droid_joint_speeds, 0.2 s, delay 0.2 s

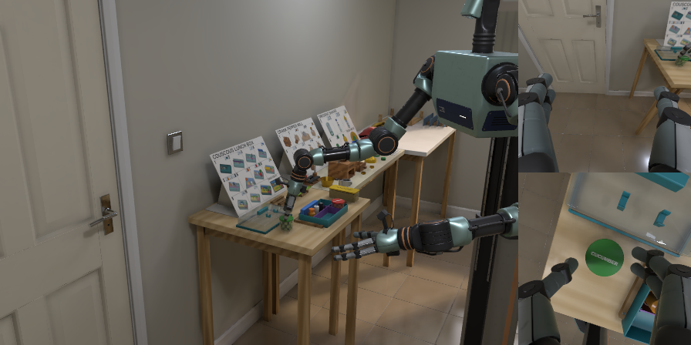R joints 29 6 54 1 -69 102, 619 -308 926, 24 -8 -97, -25 -97 1, 69, tips 0 -44 145, 12 42 147, -12 42 146. L joints -6 36 89 105 -39 9, 560 313 1082, 75 -58 -32, -62 -78 -4, 126, tips 0 75 145, 12 -74 147, -12 -74 147. Torso joints 934. Base. Camera 935 1459 1661, -11 -95 -30, -99 12 -1

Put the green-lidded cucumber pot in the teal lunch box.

[0.02, -0.01, -0.14, -0.04, 0.14, 0.01, 0.45, 0.000, 0.000, 0.000, 0.000, 0.000, 0.000, 0.000, 0.000, 0.000, 0.00, 0.00, 0.00, 0.00, 0.00, 0.00, 0.00, 0.000, 0.000, 0.000, 0.000, 0.000, 0.000, 0.000, 0.000, 0.000, 0.000, 0.000, 0.000, 0.00]
